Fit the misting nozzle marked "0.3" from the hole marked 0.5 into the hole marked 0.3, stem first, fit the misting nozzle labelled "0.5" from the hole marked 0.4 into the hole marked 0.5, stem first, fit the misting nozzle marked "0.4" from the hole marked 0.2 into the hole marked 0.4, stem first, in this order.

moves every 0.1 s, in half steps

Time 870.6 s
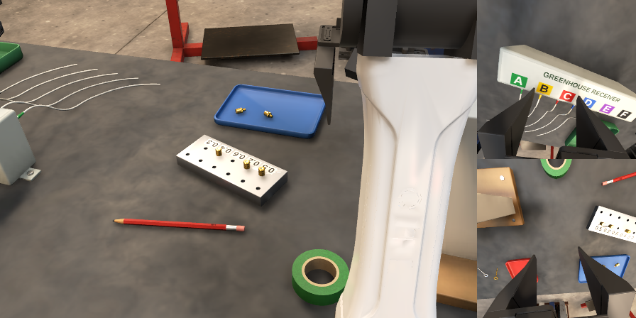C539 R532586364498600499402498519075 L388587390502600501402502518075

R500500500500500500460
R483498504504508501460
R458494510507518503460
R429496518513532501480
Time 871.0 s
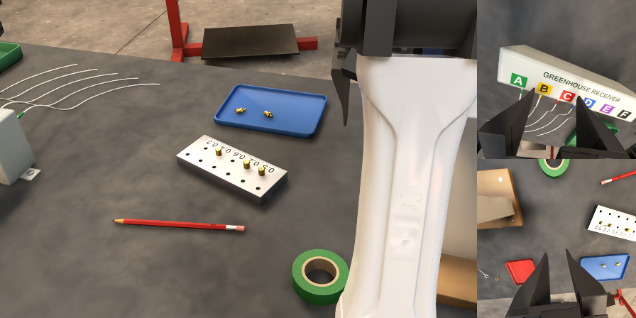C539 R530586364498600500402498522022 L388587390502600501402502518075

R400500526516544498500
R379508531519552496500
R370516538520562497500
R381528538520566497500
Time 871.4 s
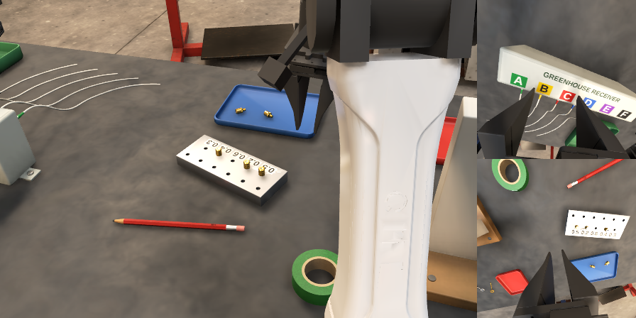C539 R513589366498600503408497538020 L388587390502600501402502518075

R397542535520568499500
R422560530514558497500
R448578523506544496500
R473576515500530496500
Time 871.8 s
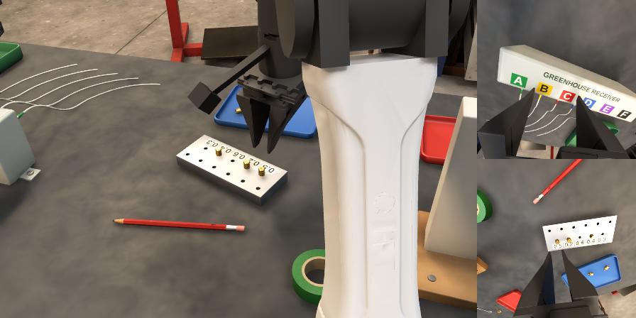C539 R501597368500600505418497558020 L388587390502600501402502518075

R490568505493516495500
R497558497489508496500
R501546492489504496500
R500532494
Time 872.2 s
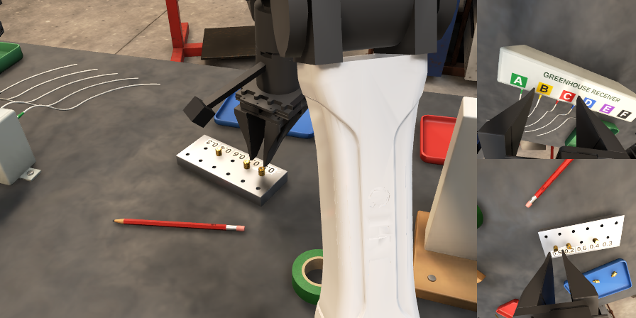C539 R500603368500600502421499561020 L388587390502600501402502518075

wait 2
R508524507498502493500
R513526516503502493500
R513530516500502494500
R509534510498502495500
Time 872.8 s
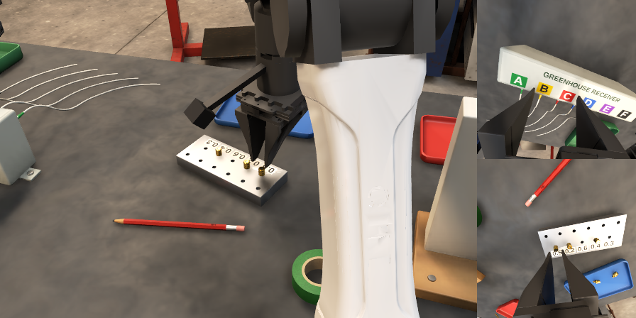C539 R501604369501600502421500561020 L388587390502600501402502518075

R507538505493500495500
R506538500491500496500
R506536500
R506530502
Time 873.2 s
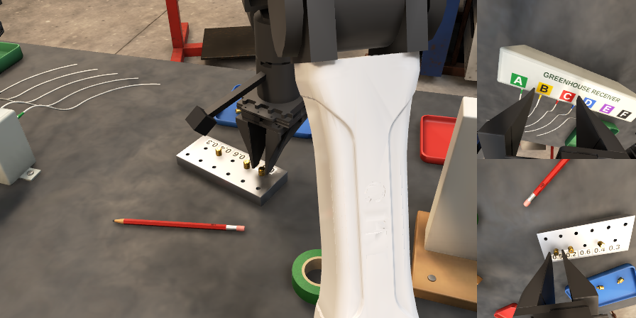C539 R501607368502600499421502561020 L388587390502600501402502518075

R505522504497500497500
hold
R505518504499500497480
hold
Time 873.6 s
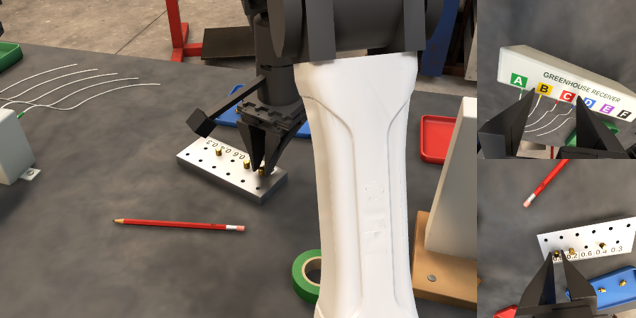C539 R501608368502600498421502561008 L388587390502600501402502518075

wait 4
R504492500501500496500
R504470495505500498500
R505458493507500498500
R502448494509500499500
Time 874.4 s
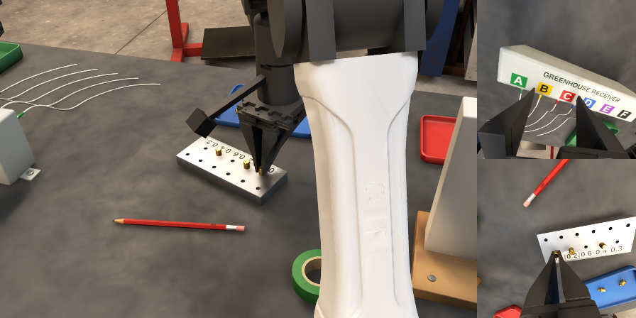C539 R501607368502600499421502561008 L388587390502600501402502518075

R489434500512502502500
R472430506510504506500
R452454518500506504500
R429478535490508503500
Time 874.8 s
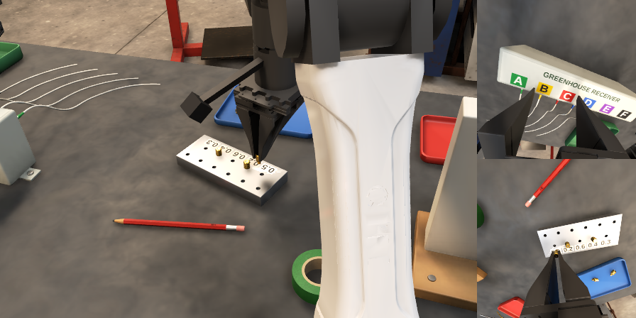C539 R499600370501600503421499561008 L388587390502600501402502518075

R412498546487506501500
R406522545
R409532536480508501500
R416524534487508501500
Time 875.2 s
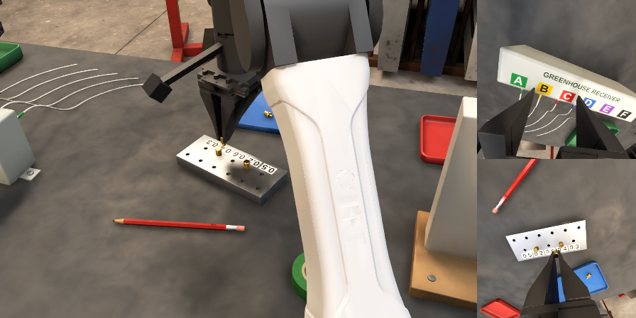C539 R486601380501600500421500561008 L388587390502600501402502518075

R431518540497506503500
R449520538504504506500
R469526525500502504500
R483528511
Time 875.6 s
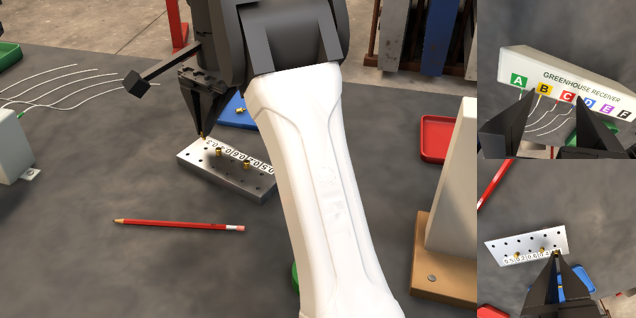C539 R480603385500600503421498562008 L388587390502600501402502518075

R488526508
R487522506497502503500
hold
hold
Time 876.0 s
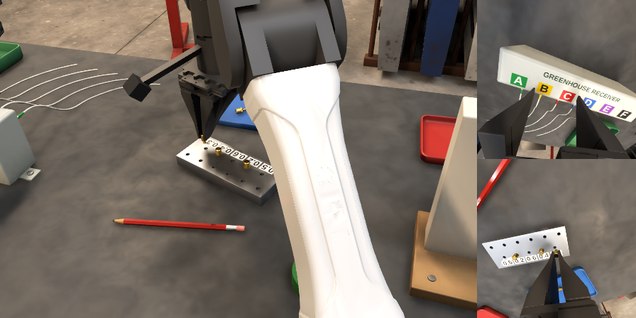C539 R480604385500600502421499562008 L388587390502600501402502518075

R504520495493502497500
R516524487488500491500
R519528484
R516532487488500493500
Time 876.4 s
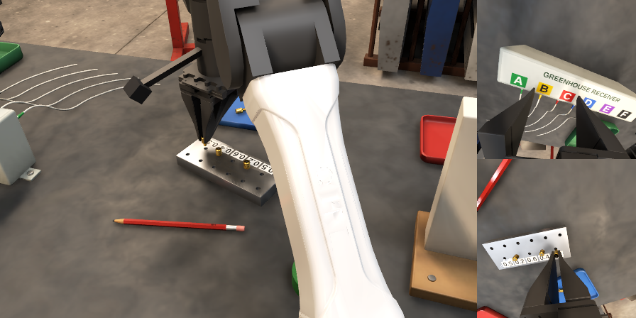C539 R481605384501600500421501562008 L388587390502600501402502518075

R510534495491500495500
R506538500493500495500
R506542502
R506540502
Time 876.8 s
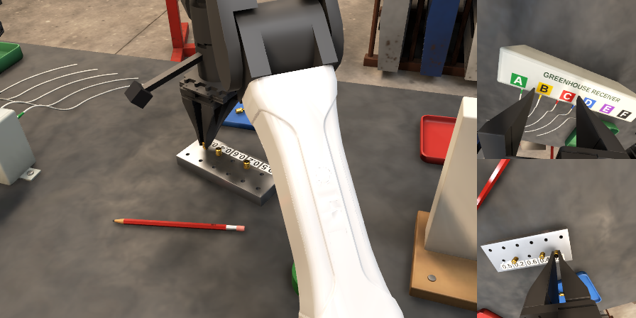C539 R481607384501600499422502562008 L388587390502600501402502518075

R506534502
R506530502
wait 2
R506528502497500497512
hold
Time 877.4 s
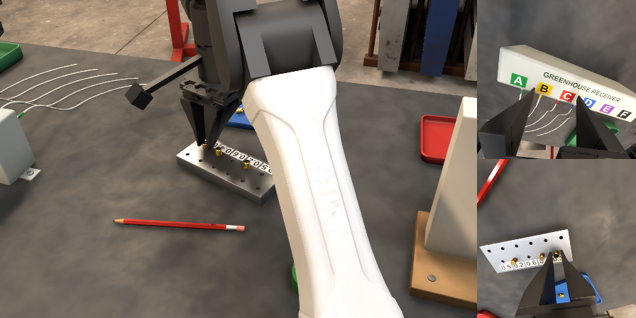C539 R481607384501600498422502562020 L388587390502600501402502518075

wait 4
R505494498501500498500
R506464496504500500500
R505450493506500500500
R507442494508500501500
R510442497511498504500
R515450501514498508500
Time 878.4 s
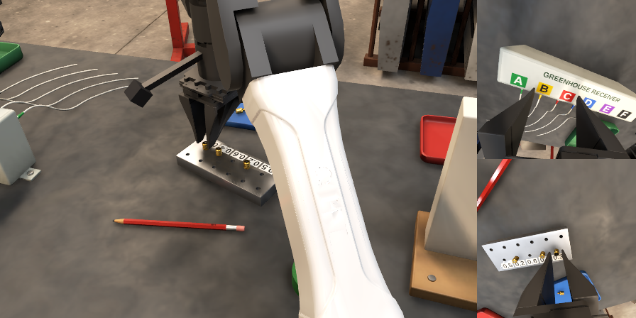C539 R481605384501600500422501562020 L388587390502600501402502518075

R526462495514496508500
R536478490514494508500
R533488491510496506500
R524494494509498505500
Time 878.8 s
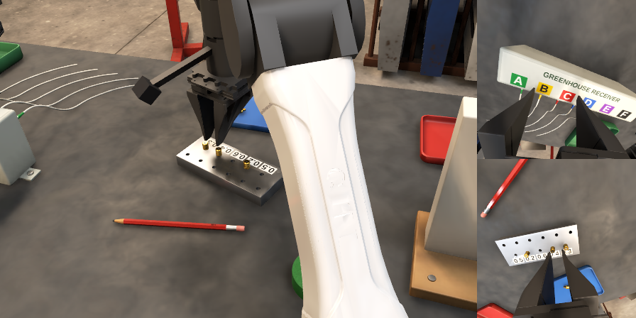C539 R485603381500600501421500562020 L388587390502600501402502518075

R511512498500498504500
R504532495495498502500
R502532494493498502500
hold
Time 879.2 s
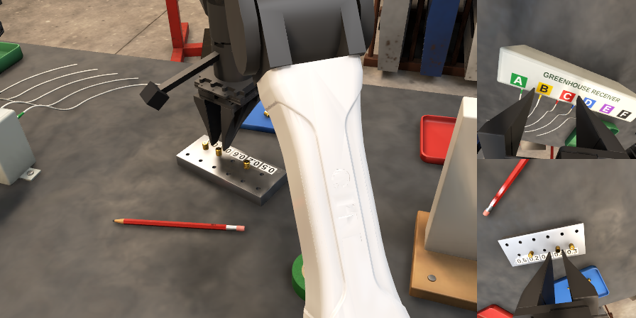C539 R487604380500600501421500562020 L388587390502600501402502518075

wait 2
R490528503495500507500
R482528508498500510500
R482532508497500507500
R488536504496500505500
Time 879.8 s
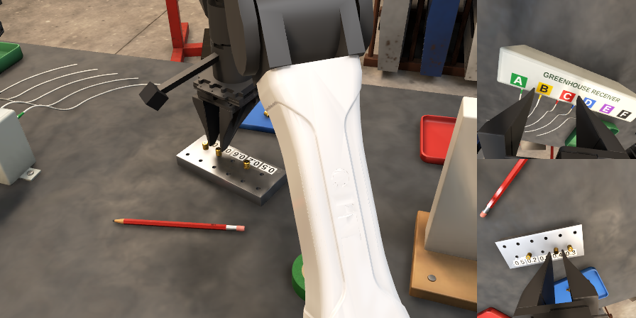C539 R485605381499600501421499562020 L388587390502600501402502518075

R493536502493500502500
R496534500
hold
hold
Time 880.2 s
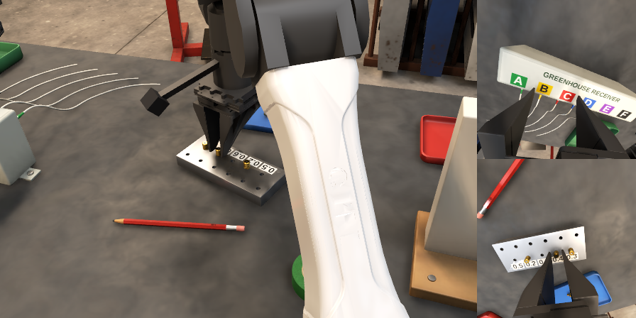C539 R485608380499600499421500562020 L388587390502600501402502518075

R497518503
R497518503497500501480
hold
hold
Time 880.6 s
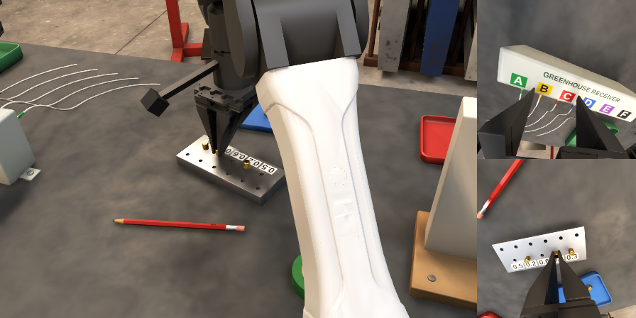C539 R485608380499600499421500562008 L388587390502600501402502518075

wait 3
R496490499501500503500
R498464495503500503500
R498452493505500504500
R500442494507500503500
R511438498515498501500
R524436499517498500500
R540446490518496498500
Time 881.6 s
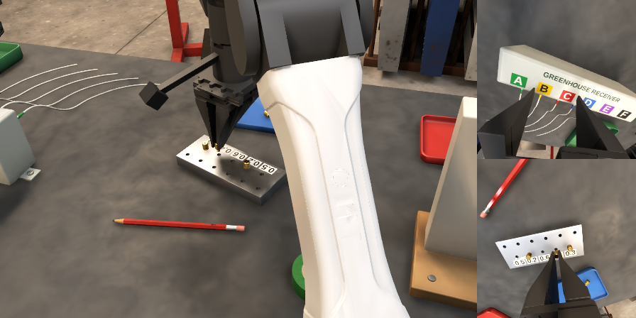C539 R486603380498600502421498562008 L388587390502600501402502518075

R558462477514494497500
R569478471510494495500
R573488470510494495500
R572490470
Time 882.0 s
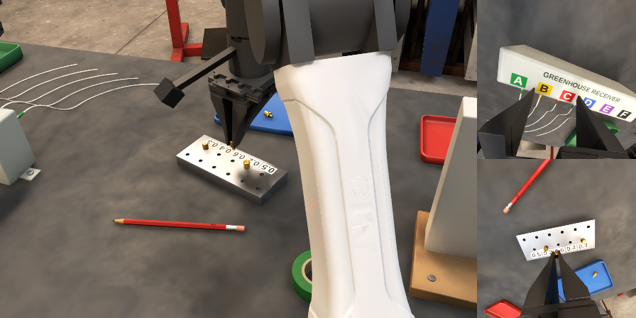C539 R493600375499600503421498561008 L388587390502600501402502518075

R567496470512494496500
R554518476504496495500
R539540483496500494500
R524546492493500495500
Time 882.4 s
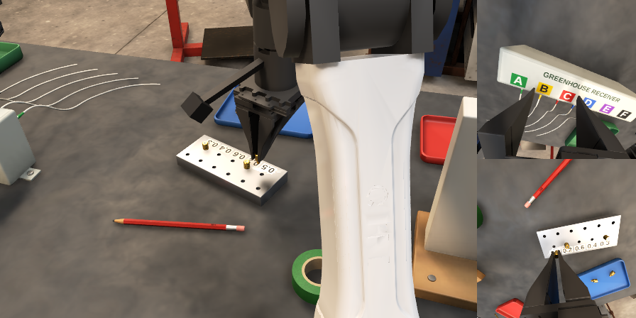C539 R501602369500600502421499561008 L388587390502600501402502518075

R515542495493500497500
R512540496493498497500
R513536494
R513532494493498497500
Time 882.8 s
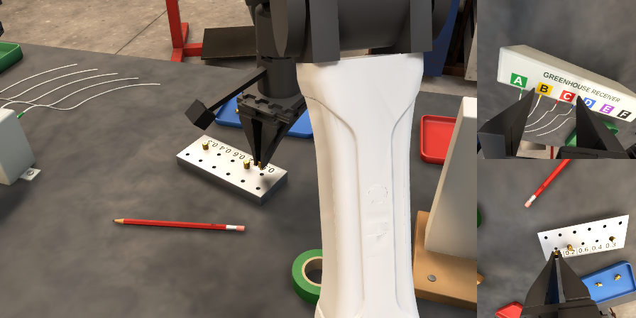C539 R501605368501600500421501561008 L388587390502600501402502518075

hold
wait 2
R505520504499500497500
R501518509501500498500
R499520508499500497500
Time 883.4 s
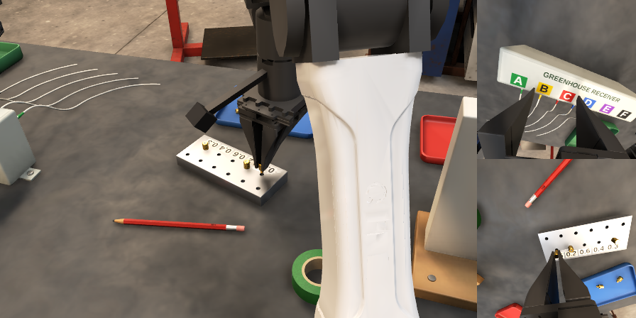C539 R501605368500600499421501561008 L388587390502600501402502518075

R500522506
R500526504497500497500
R503528503494500498500
R503532503
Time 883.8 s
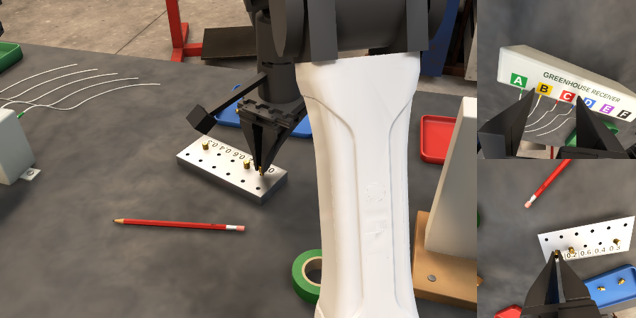C539 R501607368501600498421501561008 L388587390502600501402502518075

R502534505494500498500
hold
hold
hold
R500500500500500500500
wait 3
R500500500500500500512
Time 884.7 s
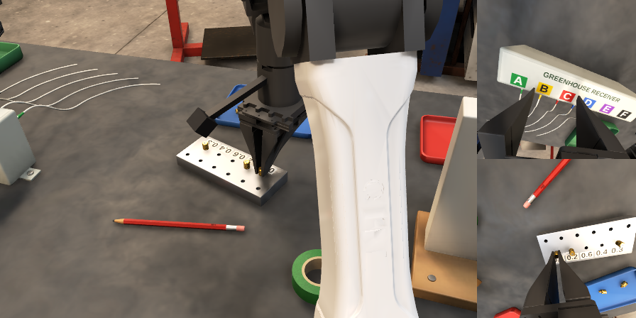C539 R501608368500600497421502561008 L388587390502600501402502518075

hold
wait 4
R503484499501500498500
R503468497505500498500
R504456495507500498500
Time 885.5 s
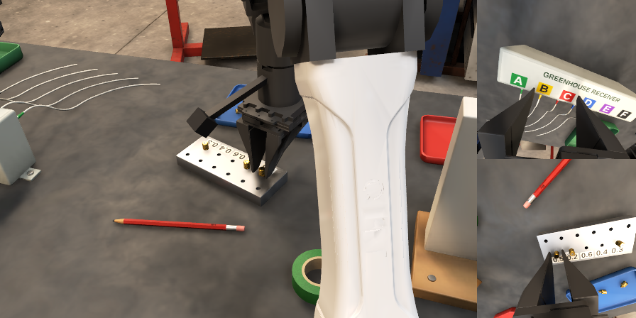C539 R501608368501600497421502561020 L388587390502600501402502518075

R501450496509502499500
R495460502507502498500
R484478509503504497500
R474490518
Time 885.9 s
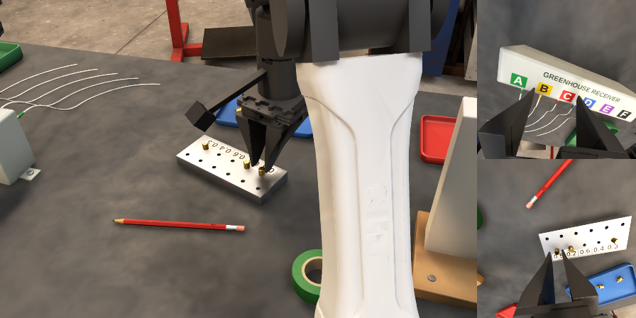C539 R500605368500600499421501562020 L388587390502600501402502518075

R463494529501506496500
R462504537503504497500
R471516536503502497500
R484522524501502496500
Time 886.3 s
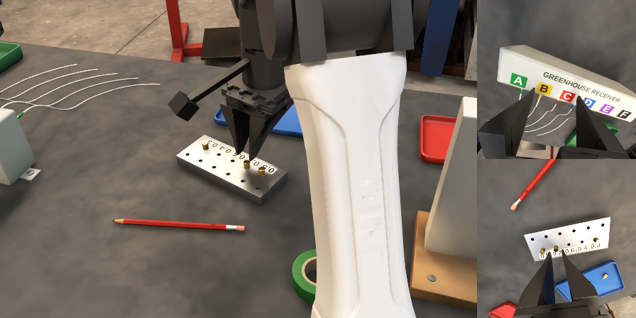C539 R495604372500600502421499561020 L388587390502600501402502518075

R494520515
hold
R497512514
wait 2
R504520512500502494500
R509528510498500493500
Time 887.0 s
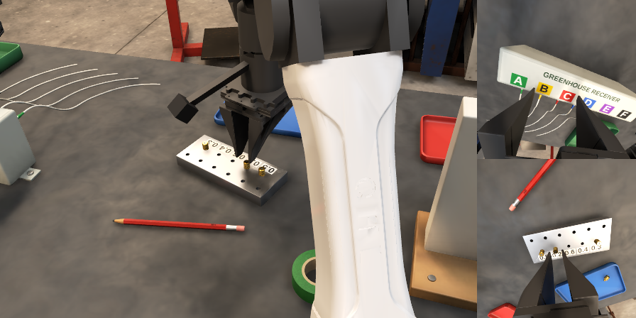C539 R495605372500600501421500562020 L388587390502600501402502518075

R510532508496500494500
R507534505495500496500
R504532506
R502526505497500497500
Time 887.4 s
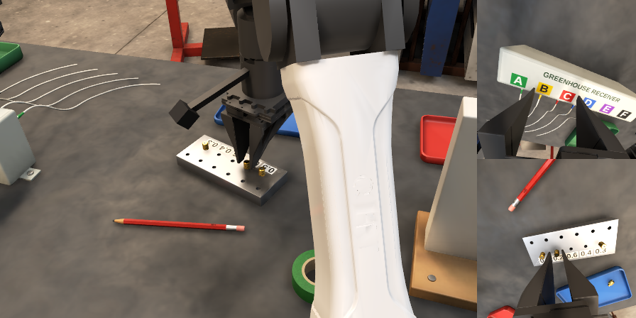C539 R496607372501600499421502562020 L388587390502600501402502518075

hold
R504522506
R504520506499500497480
hold
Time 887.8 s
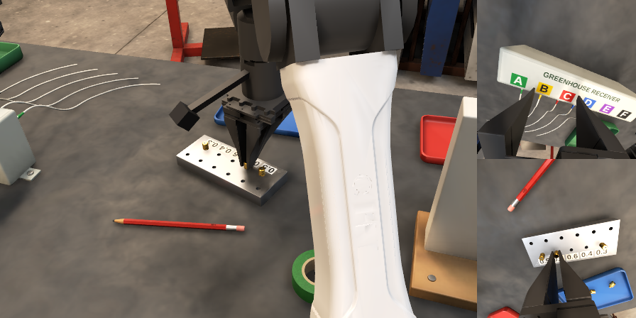C539 R496608372501600498421502562008 L388587390502600501402502518075

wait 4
R502492501503500499500
R501468496504500500500
R502454494507500498500
R502444494509500499500
R490428498512502502500
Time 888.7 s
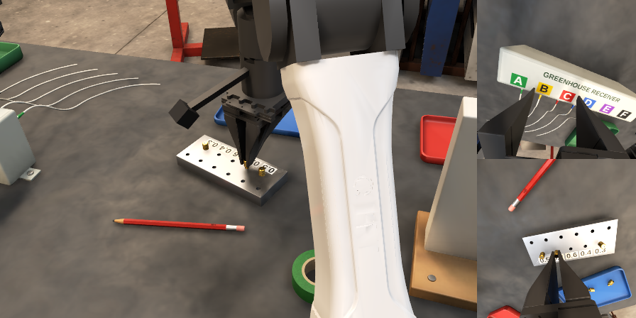C539 R496606372501600499421501562008 L388587390502600501402502518075

R476424506512502507500
R461450513502504505500
R447480521494504504500
R436500527490504503500
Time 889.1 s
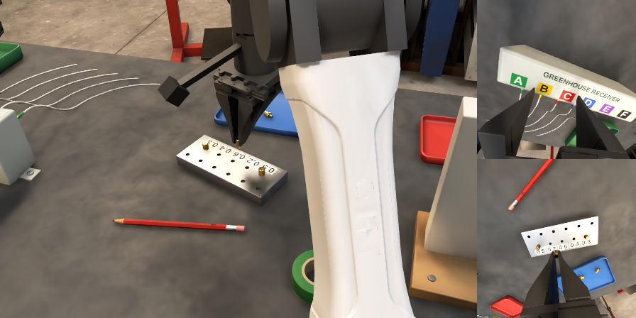C539 R492598375500600504421497562008 L388587390502600501402502518075

R434524526487504501500
R445540526489504502500
R459538529497502503500
R472528523
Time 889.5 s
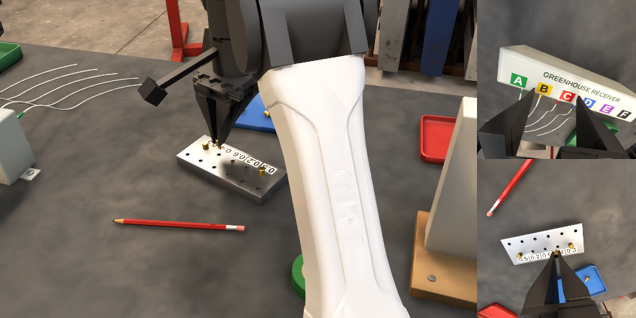C539 R485603380500600501421499561008 L388587390502600501402502518075

R483524517500502504500
R484520513
R484518513500502504500
hold
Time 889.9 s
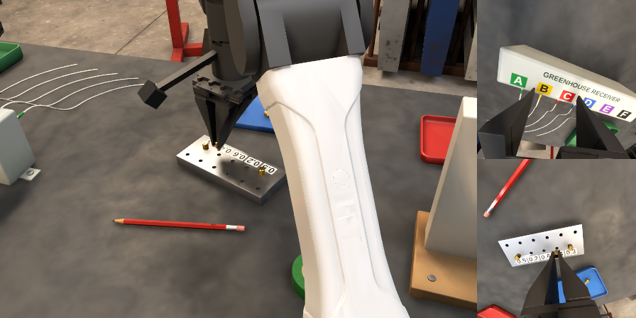C539 R485604380500600501421499561008 L388587390502600501402502518075

hold
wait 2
R489518513
R493522512500500504500
R495524509499500504500
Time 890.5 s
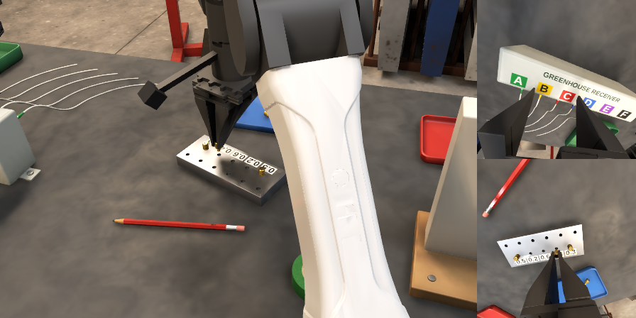C539 R485604380500600501421499561008 L388587390502600501402502518075

R495528507497500503500
R497530503495500502500
R495532502
R495532502495500502500
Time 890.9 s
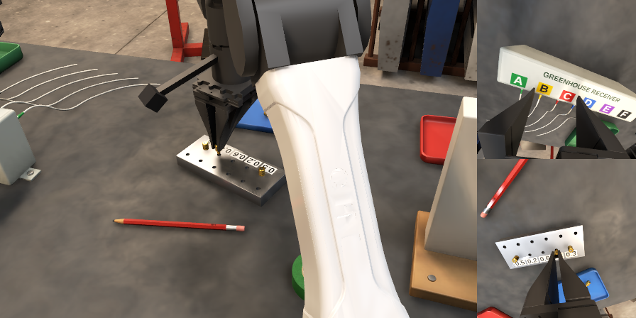C539 R485606380500600500421500561008 L388587390502600501402502518075

R495532502495500502500
R495536502493500502500
R495538502
hold
